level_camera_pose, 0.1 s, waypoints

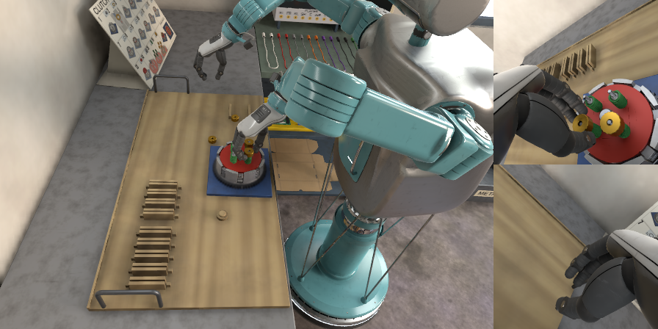R -67 583 945, 0 100 0, -100 0 -5, 26, tips 15 26 125, 24 68 125, 6 67 125. L 53 590 617, -1 100 0, 84 1 54, 23, tips 15 -28 125, 24 -65 126, 6 -65 125. Base. Camera 1552, 6 72 69, 100 -8 0
R483646486500600500400500495026t500500500i500500500m500500500 L513648404499600500584501554023t500500500i500500500m500500500 B500500500

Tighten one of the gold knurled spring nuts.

R483646486500600500400500495027m500501500 L513648404499600499568502573015t500495500i500504500m500504500
